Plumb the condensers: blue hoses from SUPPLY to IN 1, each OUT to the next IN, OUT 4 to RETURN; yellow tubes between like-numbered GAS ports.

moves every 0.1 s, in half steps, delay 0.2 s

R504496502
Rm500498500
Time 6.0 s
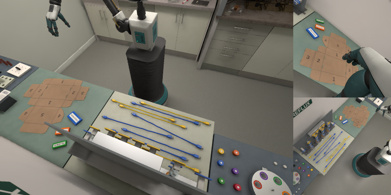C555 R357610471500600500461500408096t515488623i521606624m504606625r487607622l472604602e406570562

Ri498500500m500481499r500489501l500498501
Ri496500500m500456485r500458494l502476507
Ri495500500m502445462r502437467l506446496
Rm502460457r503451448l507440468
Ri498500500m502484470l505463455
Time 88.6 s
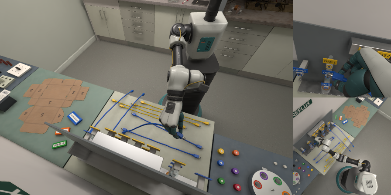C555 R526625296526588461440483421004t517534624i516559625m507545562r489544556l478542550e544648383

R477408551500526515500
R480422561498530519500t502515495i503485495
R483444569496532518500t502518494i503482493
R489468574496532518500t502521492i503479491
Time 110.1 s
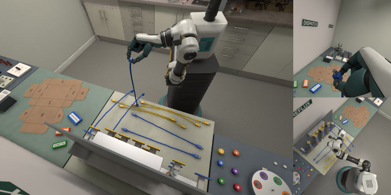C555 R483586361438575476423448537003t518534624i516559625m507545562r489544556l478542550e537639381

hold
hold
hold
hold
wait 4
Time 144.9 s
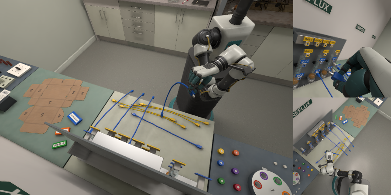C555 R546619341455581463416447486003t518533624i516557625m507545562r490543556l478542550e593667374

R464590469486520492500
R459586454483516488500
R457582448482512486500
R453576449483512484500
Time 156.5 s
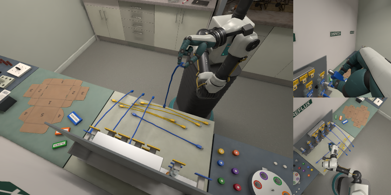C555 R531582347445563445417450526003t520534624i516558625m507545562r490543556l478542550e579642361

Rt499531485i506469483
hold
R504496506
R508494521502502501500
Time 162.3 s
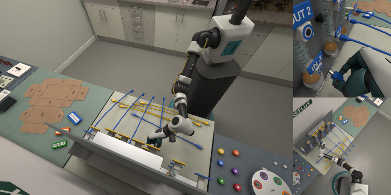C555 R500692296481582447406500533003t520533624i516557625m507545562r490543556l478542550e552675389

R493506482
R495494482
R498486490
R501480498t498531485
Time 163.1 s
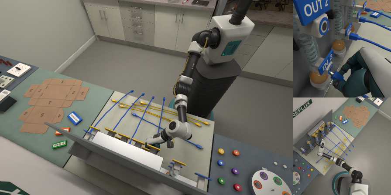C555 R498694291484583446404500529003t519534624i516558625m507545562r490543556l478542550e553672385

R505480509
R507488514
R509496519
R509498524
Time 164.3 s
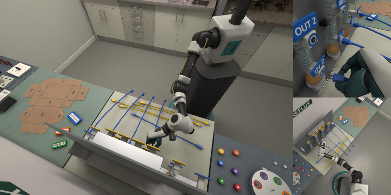C555 R500687296483583446404500529003t513533624i516557625m507545562r490543556l478542550e550675390

hold
Rt507532485i506470484
hold
hold
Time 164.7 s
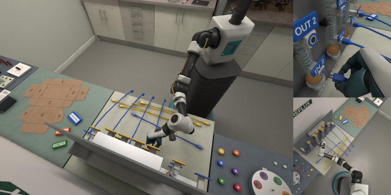C555 R500688296483583446404500529003t514533624i516557625m507545562r490543556l478542550e550675390

hold
hold
hold
hold
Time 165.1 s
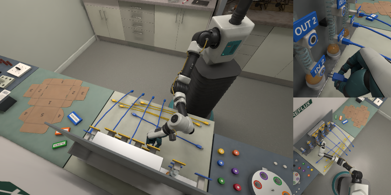C555 R500688296483583446404500529003t515533624i516557625m507545562r490543556l478542550e550675390

Rt507532485
hold
hold
hold
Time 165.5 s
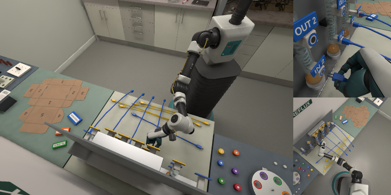C555 R500688296483583446404500529003t516533624i516557625m507545562r490543556l478542550e550675390

hold
hold
hold
hold
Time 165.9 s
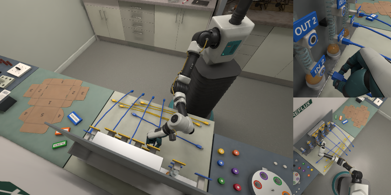C555 R500688296483583446404500529003t519533624i516557625m507545562r490543556l478542550e550675390

hold
hold
hold
hold
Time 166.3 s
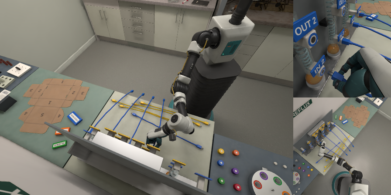C555 R500688296483583446404500529003t519533624i516557625m507545562r490543556l478542550e550675390

hold
Rt502532485
hold
hold
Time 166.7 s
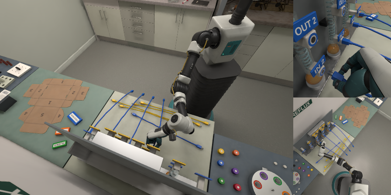C555 R500688296483583446404500529003t519533624i516557625m507545562r490543556l478542550e550675390

hold
hold
hold
hold
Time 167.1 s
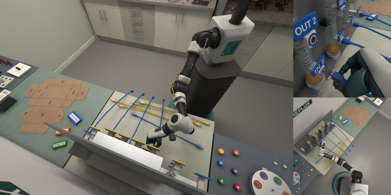C555 R500688296483583446404500529003t518533624i516558625m507545562r490543556l478542550e550675390

hold
hold
R499498497498498499500
R496500489498496499500
R493502486498496499500
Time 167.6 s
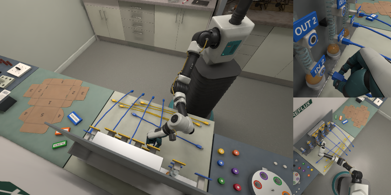C555 R500688296484582446404500529003t518533624i516558625m507545562r490543556l478542550e550675390

R495500487496496498500
R496498489
R497494492
hold
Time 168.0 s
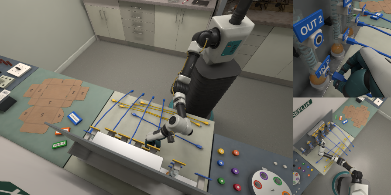C555 R499689293486582444404502526003t518533624i516558625m507545562r490543556l478542550e550674388

R500496500
R500496500
hold
hold
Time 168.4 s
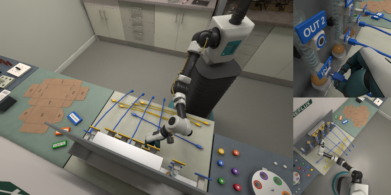C555 R498689292486582444404502526003t517533624i516558625m507545562r490543556l478542550e551673387

hold
hold
R503492497
R503488493
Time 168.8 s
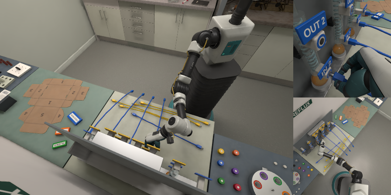C555 R498689292486582444404502526003t516533624i516558625m507545562r490543556l478542550e551673387

R503488488
R502492486
R503494484
R505492485
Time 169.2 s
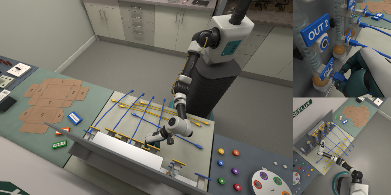C555 R498688291486582444404502527003t515534623i516558625m507545562r490543556l478542550e551672386

R505494485498498499500t509531486i507468483
hold
hold
R503494493t505531486
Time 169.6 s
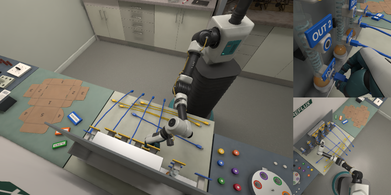C555 R498688290486582445404502527002t514534623i516559625m507545562r490543556l478542550e552670384

R503496499t504524490i505475488
R502496501t501508497i501491497
R503496503t500499500i500501500
R506498511495496502500t500497500i499503500
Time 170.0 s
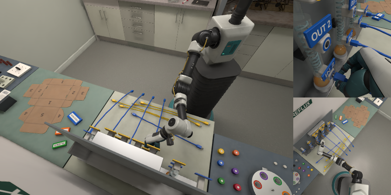C555 R498688290486582444404502526003t514534623i516559625m507545562r490543556l478542550e552671385

R510500522489492504500t501495500i500504500
R512500532487490505500t501494501i500504500m500499505r500498504l501498502
R512496532487490505500t501502501i500499499m499499512r500497511l501497509
R510496522489492504500t501503501i500499500
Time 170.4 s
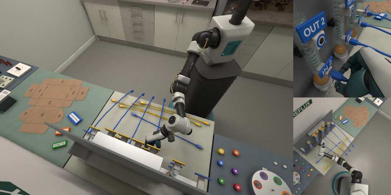C555 R499688293487579440403501523009t514530623i515564626m507545563r490543556l478542550e549674390

R506496511t501505500i500499500r500499506
R504498506497498501500t500504500i500501500m500500502l500500502
Rt500504500
Rt500503500
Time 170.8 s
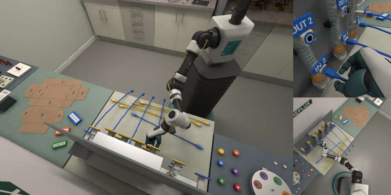C555 R501688296488575435402500518006t515533624i515564626m506544574r490540566l479539559e545679399

Rt500503499i500495499m500500499r500500499
R501492498t501513495i502484495m500500497r500500498l500501498
R501490494t500501500i500496500m501500500r500501500l501500500
R500490489t500496501i500502501m500500501r500500501l500500501
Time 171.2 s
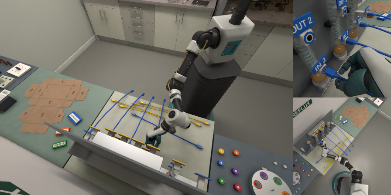C555 R501688296488574434402500518000t515537624i516562625m506544574r490540566l479539559e545679399

R502492486t501508497i501492497m499500500r500500499l501500500
R503496484t503523490i504478490m500500497r500500497l500500497
R502494481t504531485i506471485
R503494479m500500497r500500497
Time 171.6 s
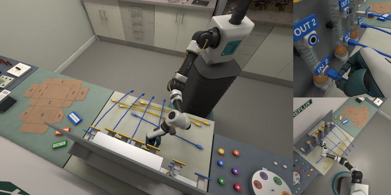C555 R500687295488575435402500518000t515540623i516557624m506544573r490540565l479539559e546678397

R504498476m500500497r500500497l501501498
Rm500500497l501501498
Rm500500497r500500497l501501498
R505500478i506471485m500500497l500500498
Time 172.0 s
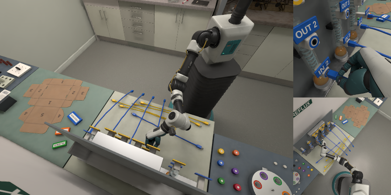C555 R500687294487575435402499519000t516543622i516558624m506544569r490540561l479540555e547677395

Rm500500497r500501497l500500498
R507500479i506471486r500500498
R507502490t502518491i504479491m500500501r500500501l500500501
R506504501t500500501i500500501m500500509r500500508l500499507
R504504511t501513496i502488496m500500506r499500505l500499505
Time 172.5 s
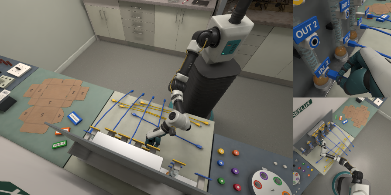C555 R500687294486575435402499520000t516543622i516558624m507544565r490541558l479540553e548677395

R504502515t503524489i504477490m500500501r499501500l500501500
Rt503525488i505476489m500500497r500500497l501501497
R504500511t502521490i503479490m500500497r500500497
Rt501518492i502482492m500500497r500501497l500501498
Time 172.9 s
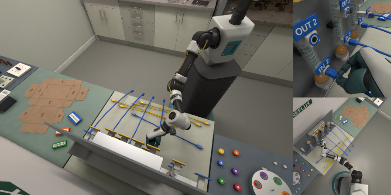C555 R500688295488574434402500518000t516543623i517558625m507544571r490541563l478539557e545678398

Rt501516493i502484493m500500497r500501497l500500498
R504494502t500514494i501485494m500500497l500500498
R503496497t501513495i502486495m500500497r500501497l500501498
R502494490i502487495l500501498
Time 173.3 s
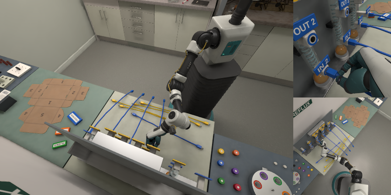C555 R501687295488574434402500518000t516544623i516558625m507544567r490541559l479541554e545678398

R503494484t501512495m500501498
R503494479t501511496i502489496r500501499
R502494477t501510496i502490496
R501494478
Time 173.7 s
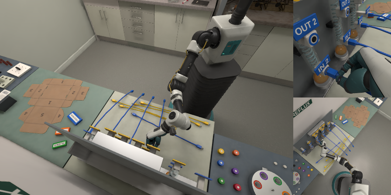C555 R501687295488575435402500519000t516544623i516558625m507544564r490542556l478541551e547678396

Rt500509497i502490497
Rt500511496i502488496
R503496479t501514494i503485494
Rt501513495i503486495
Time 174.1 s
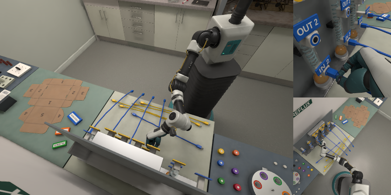C555 R500687294487575436402500519000t516544623i516558624m507545563r490543556l478541551e548677395

R504496482t500511496i502488496
R502496495498498499500t500502498i501494498m500500502r500499502l500500501
R504494506500500500500t499489501i500504500m499499508r500498506l501499503
R505490513t499482501i499509501m499499506l501498507
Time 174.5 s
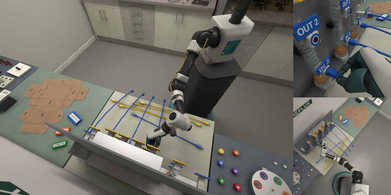C555 R501687294487575436402500520000t516545623i516558625m507545563r490543556l478541551e548677394

R507480518t498482502i499510501m500500504r500499507
R509458524499498502500t499490501i499509501m500500502
R519450521500490500500i500503500m500500502r500499503l500500502
R538472517502474501500i500499500m500500502r500500502
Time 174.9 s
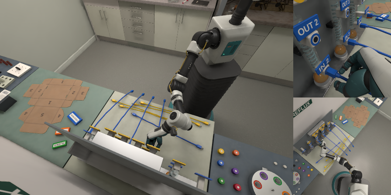C555 R501686295487576436402500520010t515529624i515566625m506544570r490541563l479539557e546678396

R553500513502460501500m500500502
R563516510501450503500m500500502
R568520510503446503500m500500502
R569522511503444503500
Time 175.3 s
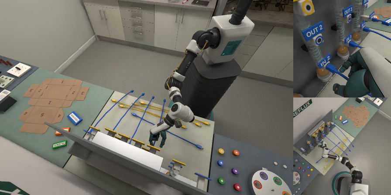C555 R509681299498576435400499503015t515526625i515568626m506544572r490540566l479539559e541679403

R565520511501448503500
R554520511502456501500
R540514509502466501500
R524508504500478500500
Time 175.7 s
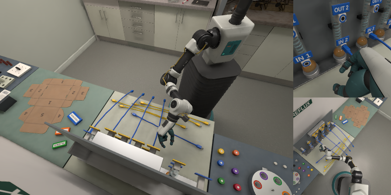C555 R524686301520578440407496464015t515526625i515568626m506544574r490540566l479539559e535680415

R514502504500488500500
hold
R504496502
hold
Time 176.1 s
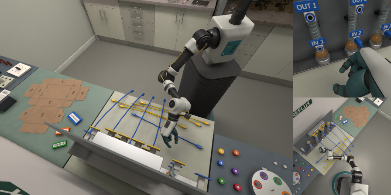C555 R530689303530578445415497448015t515526625i515568626m506544574r490540566l479539559e531679419

hold
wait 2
B503505496
B508516487
B516530477
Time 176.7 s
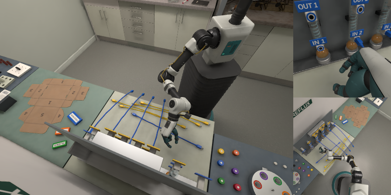C555 R530689303530578445415497448015t515526625i515568626m506544574r490540566l479539559e531679419

B522542468
B526549463
B527550462
B525546465
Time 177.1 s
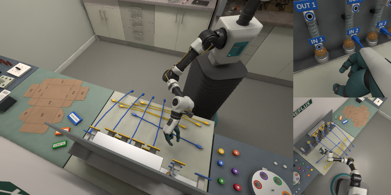C555 R534689305526578443411497454015t515526625i515568626m506544574r490540566l479539559e542679421

B519535472
B512523481
hold
hold
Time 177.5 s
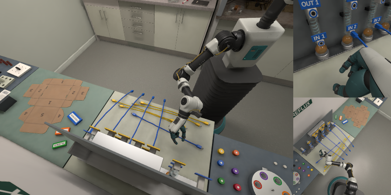C555 R540689307520578441407496463015t515526625i515568626m506544574r490540566l479539559e559679422

hold
hold
hold
hold
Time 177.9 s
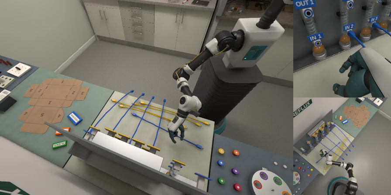C555 R538689308521578441407497464015t515526625i515568626m506544574r490540566l479539559e560678423

hold
hold
hold
hold
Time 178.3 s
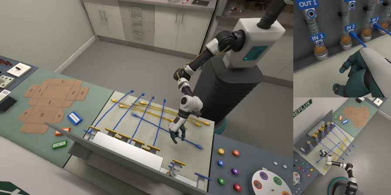C555 R539689307520578441407497463015t515526625i515568626m506544574r490540566l479539559e561679422

R515500500500492500500
R531506498499480502500
R546514500499468502500
R557520504500456500500
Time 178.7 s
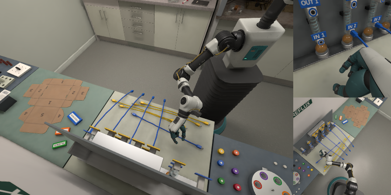C555 R541690307523578442409497459015t515526625i515568626m506544574r490540566l479539559e561679422

R567524508498448499500
R567524512496446498500
R561522511496452498500
R550516511496460498500
